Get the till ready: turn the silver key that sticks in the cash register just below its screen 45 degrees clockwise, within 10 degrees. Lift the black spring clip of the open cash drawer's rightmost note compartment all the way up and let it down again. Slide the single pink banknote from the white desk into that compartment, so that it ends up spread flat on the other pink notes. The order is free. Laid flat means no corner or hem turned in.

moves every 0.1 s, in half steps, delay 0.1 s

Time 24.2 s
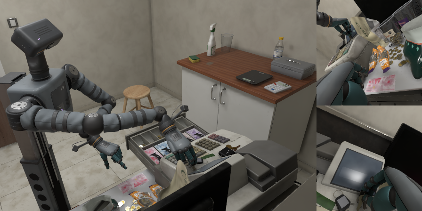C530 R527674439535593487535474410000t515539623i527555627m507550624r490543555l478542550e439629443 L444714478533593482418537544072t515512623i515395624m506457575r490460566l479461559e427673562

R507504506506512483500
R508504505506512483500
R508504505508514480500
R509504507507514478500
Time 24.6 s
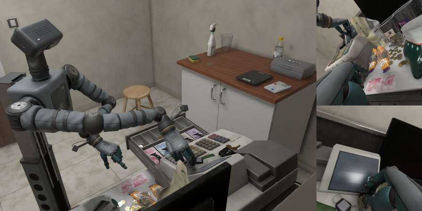C530 R526674439543590487522476406000t514540622i527555627m507551625r490543555l478542550e439629444 L444714478533593482418538544072t515512623i515395624m506457575r490460566l479461559e427674562

R509504507505512479500e500502511
R511504507504510477500t506526487i492481491m498488492
R511506507504512477500t505521491i493484493m498491494r500500501l501500501
R508508505504512477500t505515494i494488494m500494496
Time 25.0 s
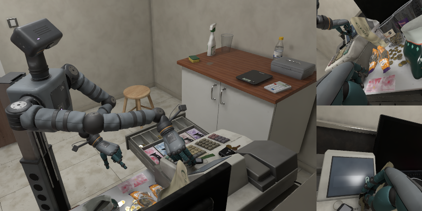C530 R526673439553583485508477403000t512542621i527553626m506551624r490543555l478542550e439629444 L444713478533593482418538544072t515512623i515395624m506457575r490460566l479461559e427673562

R506512504508512480500t505507498i497496499m503494498r500500502l501499502
R507512502510514481500i498493498r500499502e500506517 L502500499
R509512501512514481500t504506498r500499502l500499502e503502520
R511512500512514481500t503503500i498496498m500495499r500499502
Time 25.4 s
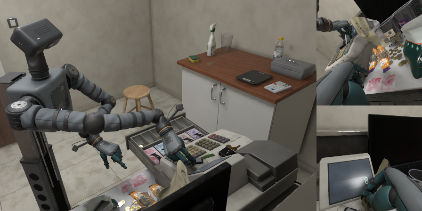C530 R526673440562577482496481402000t513547620i524547624m505552623r490542557l479541552e439630445 L443714478533593482418538544072t515512623i515395624m506457575r490460566l479461559e427673562

R513512502514514480500i499496498m500495498r500500502l500499502
R513512502514514480500t503505499m500494498
R513512502517516483500t504506498i498496498
R515510501522516484500t504507498i498496498m500493498
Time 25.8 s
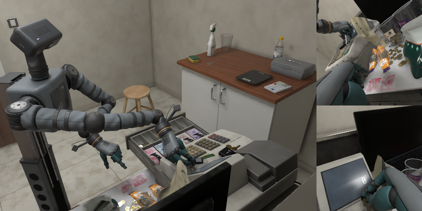C530 R526673440571568480480492402000t513546621i523545624m506552624r490542560l478540554e439631447 L443713478533593482418538544072t515512623i515395624m506457575r490460566l479461559e427673562

R515510501522514484500t504508497i498495498m499493497
R515510501520512484500t504509496m499492497
R515510501516510486500t503509496i498494497
R515510501513508489500t504510496m500491497l501501499
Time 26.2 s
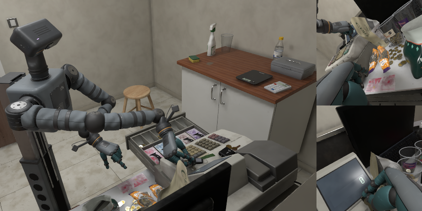C530 R526673440576562480468508406000t513547620i523544624m505551623r490542560l478540555e439632449 L443713478533593482418538544072t515512623i515395624m506457575r490460566l479461559e427673562

R515510501508504493500t504511496i498494497r500500499
Rt504508497i498496498m500492497
Rt503503499i499499499m500495499
R515510501501498497500t502497501i500501500m500497500r500500501l500499501
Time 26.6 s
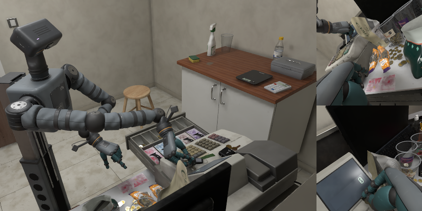C530 R526673440577560480464515408000t513547620i523544623m506551623r490542559l479541554e439632449 L443713478533593482418538544072t515512623i515395624m506457575r490460566l479461559e427673562

Rt502497502r500499502l500499502
R515510501
Rt502497502r500500502
Rl500500501
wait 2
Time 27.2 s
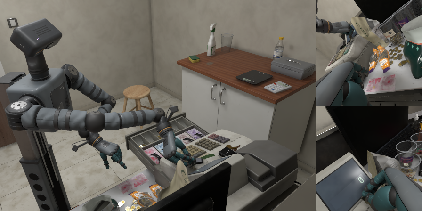C530 R526673440577560479464515408000t514547620i523545624m505552623r490541562l478540556e439632449 L443713478533593482418538544072t515512623i515395624m506457575r490460566l479461559e427673562

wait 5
R511506500t502495502i500501501m500498501r500499501l501500501
R506502500t501489503i501508502m501505501
R500494500500500500500t501480504i501519502m501514502r499500502l500500502
R494486500498500501500t500476504i501522502m501514501r500500502
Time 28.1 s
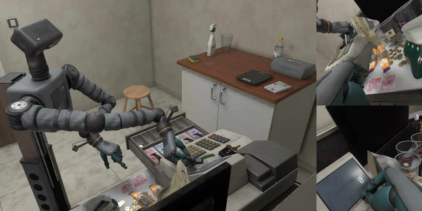C530 R526673440577560480464515408000t515547621i523547624m506552624r491541563l479540557e439631447 L444714478533593482418538544072t515512623i515395624m506457575r490460566l479461559e427673562

R491478499495492504500t500474504i500520500m500518502r500500502l500500502
R490470495488486509500t500488501m500516502r500500502
R489468500486480514500t500496500i500504499m500507500
R496470501483478519500t500501500i500501500m500501500r500500501l500499501
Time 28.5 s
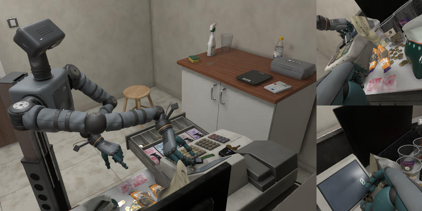C530 R526669440576563482469510405033t515522624i524570625m506571625r490541565l479540559e439628442 L445714478533593482418537544072t515512623i515395624m506457575r490460566l479461559e427673562

R503480503484476521500m500498500 L498500501
R506492504485476523500m500498500
R505498502483476523500
R504498501483478523500
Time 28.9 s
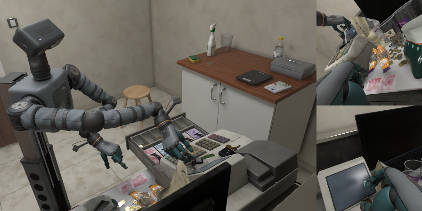C530 R526666441568572487486495401034t515523624i524571625m506571625r490541566l478539560e439624440 L444714478533593482418537544072t515512623i515395624m506457575r490460566l479461559e427674562

R504498501485478523500
R505500502485478523500
R505500502483476523500
R505502502485476523500
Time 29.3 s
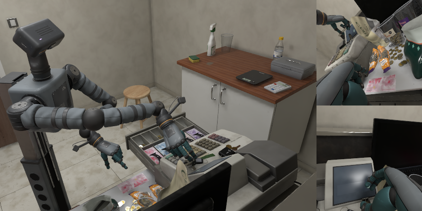C530 R527666441556582488505482402033t515523624i524571625m506571625r490541566l478539560e439623442 L444714478533593482418537544072t515512623i515395624m506457575r490460566l479461559e427673562

R504504499487476522500 L497500499
R501506497489474521500
R499510496490474521500
R499514496492474520500
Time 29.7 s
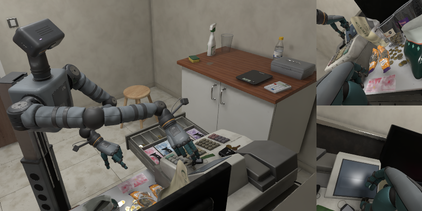C530 R528667441543590489527475407033t515523624i524571625m506571625r490541566l478539560e439622442 L444714478533593482418537544072t515512623i515395624m506457575r490460566l479461559e427674562

R499516498495482515500
R497520499498490507500
R497520499499496503500
R497516497
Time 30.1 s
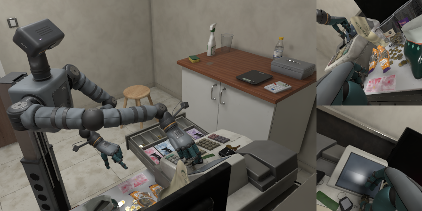C530 R529671441534594491543476413033t515523624i524571625m506571625r490541566l478539560e439623441 L444714478533593482418537544072t515512623i515395624m506457575r490460566l479461559e427674562

R497512499
R496508499
hold
hold
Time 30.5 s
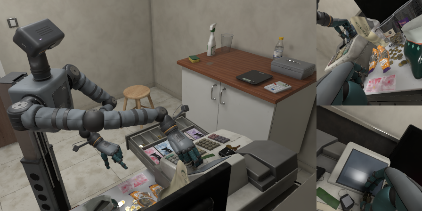C530 R529675441534594490543476413033t515523624i524571625m506571625r490541566l478539560e439625441 L444714478533593482418537544072t515512623i515395624m506457575r490460566l479461559e427674562

hold
hold
hold
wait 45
R497498499500488500500
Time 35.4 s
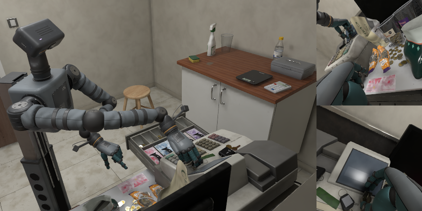C530 R529675441534594490543476413033t515523624i524571625m506571625r490541566l478539560e439625441 L444714478533593482418537544072t515512623i515395624m506457575r490460566l479461559e427674562

R497498499500478500500
R495498498500484500500
hold
hold
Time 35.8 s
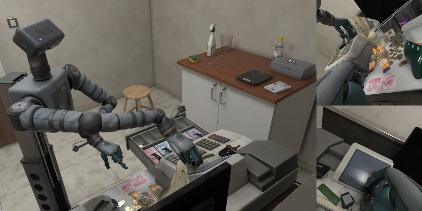C530 R529674441535594494552476418033t515523624i524571625m506571625r490541566l478539560e438624436 L444714478533593482418537544072t515512623i515395624m506457575r490460566l479461559e427674562

hold
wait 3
Rt501511500m498492501
Rt503524496m498486494
Rt503526494m499486494
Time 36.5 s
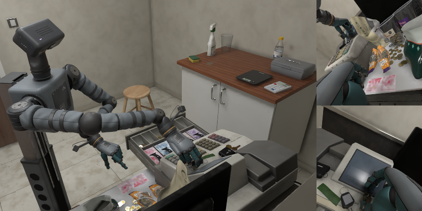C530 R529674441534594494552476418031t515525625i524571625m506570625r490541566l478539560e438624435 L444714478533593482418537544072t515512623i515395624m506457575r490460566l479461559e427674562

Rt504528491m500486493
Rt503531486m501487493
Rt502531484
hold
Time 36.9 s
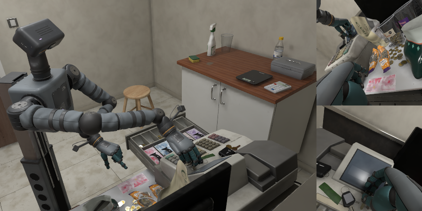C530 R529675441534594494552476418012t519539623i524571625m504562623r490541566l478539560e438624436 L444714478533593482418537544072t515512623i515395624m506457575r490460566l479461559e426674562

Rt498524487m500484491
Rt498521489m500483490
Rt497519490
hold
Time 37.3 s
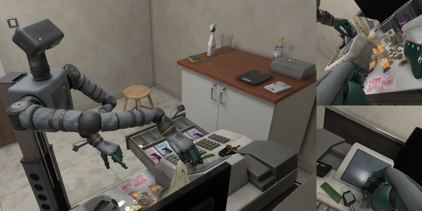C530 R529674442534594495552476418006t520547621i524571625m503564624r490541566l478539560e438624436 L444714478533593482418537544072t515512623i515395624m506457575r490460566l479461559e427673562

hold
hold
hold
hold
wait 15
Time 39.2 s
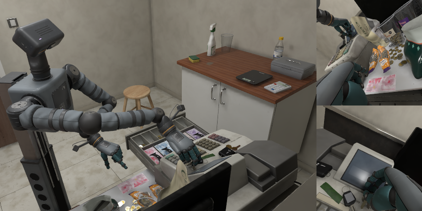C530 R529674442534594495553476418006t520547621i524571625m503564624r490541566l478539560e438624436 L444714478533593482418537544072t515512623i515395624m506457575r490460566l479461559e427674562

hold
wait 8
R498502488499508498500
R498502488501512496500
R498502488502516495500
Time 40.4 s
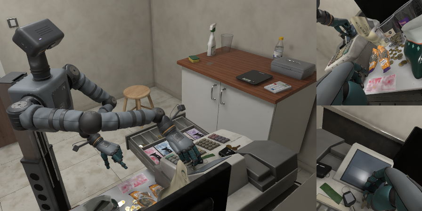C530 R529674442535594494550476417006t520547621i524571625m503564624r490541566l478539560e438624436 L444714478533593482418537544072t515512623i515395624m506457575r490460566l479461559e427674562

R496502489502518493500
R496502489502520493500
R494502489502520493500
R493504488502520493500
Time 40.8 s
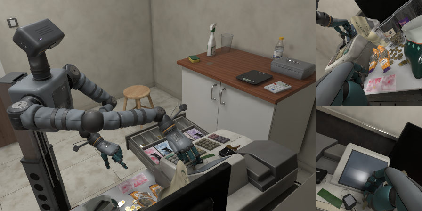C530 R529674442539592493539476411006t519547621i524571625m503565624r490541566l478539560e439625440 L444714478533593482418537544072t515512623i515395624m506457575r490460566l479461559e427674562

R493504488500518494500
R493504488499512496500
hold
R493504488500504500500
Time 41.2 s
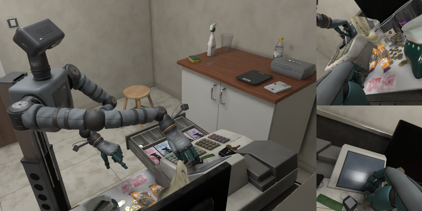C530 R529674442541590490531476408006t518547621i524571625m503565624r490541566l478539560e439626443 L444714478533593482418537544072t515512623i515395624m506457575r490460566l479461559e427674562

hold
hold
R493504488498504501500
hold
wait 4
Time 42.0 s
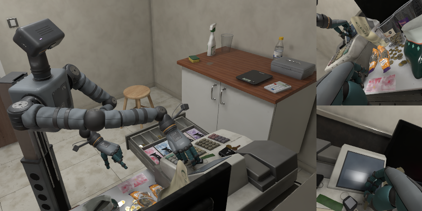C530 R529674442541590490530476408007t518547621i524571625m503565624r490541566l478539560e439626443 L444714478533593482418537544072t515512623i515395624m506457575r490460566l479461559e427674562

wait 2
Rt500510495m501490495
Rt499500500m500499500
Rt500499500i500501500m500501500
R493504488t500498500i500502500m499502500
Rt499499500i500503500m499503500
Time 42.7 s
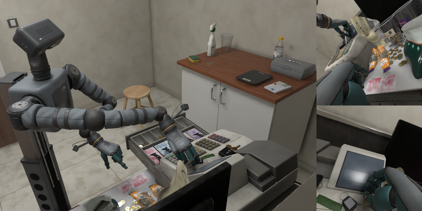C530 R529674442541590490530476408009t519545621i524571625m504566624r490541566l478539560e439626443 L444714478533593482418537544072t515512623i515395624m506457575r490460566l479461559e427674562

Rt498498500i500504500m500504500
Rt496488502m501505501
Rt495480502i500501500m502503501
Rt494478502i500498500m502500501
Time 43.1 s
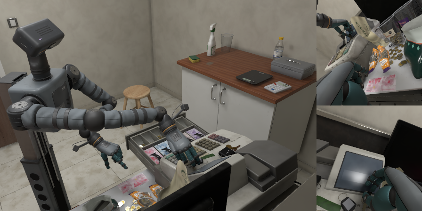C530 R529674441541590489529476407017t520541622i524575625m503570624r490541566l478539560e439626443 L444714478533593482418537544072t515512623i515395624m506457575r490460566l479461559e427674562

Rt495482501i500497500m502498500
Rt499496501i500496500
Rt501503500i500496500
R497498499501496504500t501505500
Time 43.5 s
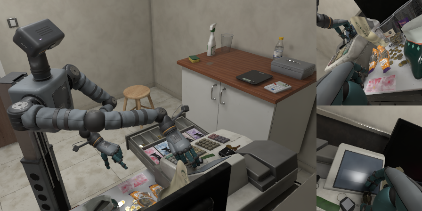C530 R528675440541591489529476407038t514519624i524573625m506570625r490541566l478539560e439626443 L444714478533593482418537544072t515512623i515395624m506457575r490460566l479461559e427674562

R499498496505488509500
R498500494507484514500
R498500494508482516500
R499500496507482514500
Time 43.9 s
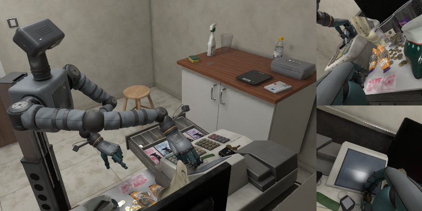C530 R529675440536593495537481409031t515523624i524570625m506569625r490541566l478539560e439625441 L444714478533593482418537544072t515512623i515395624m506457575r490460566l479461559e426674562

R499498496508486510500m500501500
R497498497505490509500
R495500498503492508500
R496500499501494504500
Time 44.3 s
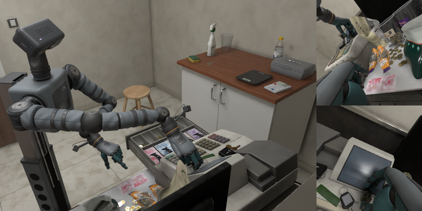C530 R529675440527596503548490413032t515523624i524570625m506570625r490541566l478539560e439624439 L444714478533593482418537544072t515512623i515395624m506457575r490460566l479461559e426674562

hold
hold
hold
hold
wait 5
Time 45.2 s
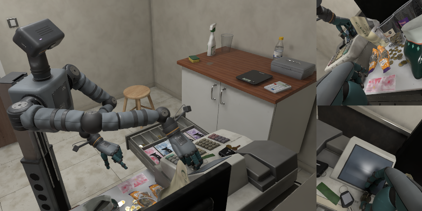C530 R529676440525597505550491414032t515523624i524570625m506570625r490541566l478539560e439624438 L444714478533593482418537544072t515512623i515395624m506457575r490460566l479461559e426674562

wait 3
Rt501512500m498492501
Rt501515500m498486494
Rt501514500m499486494
Rt501516499m500486493
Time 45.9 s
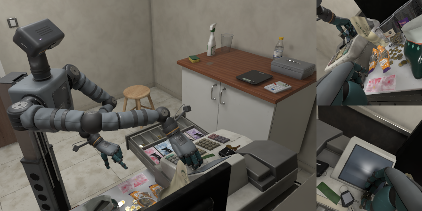C530 R529675440525597505551491414020t515530625i524570625m504560622r490541566l478539560e439624438 L444714478533593482418537544072t515512623i515395624m506457575r490460566l479461559e426674562

Rt502520496m501487492
Rt502525494
Rt502530490
Rt501529490
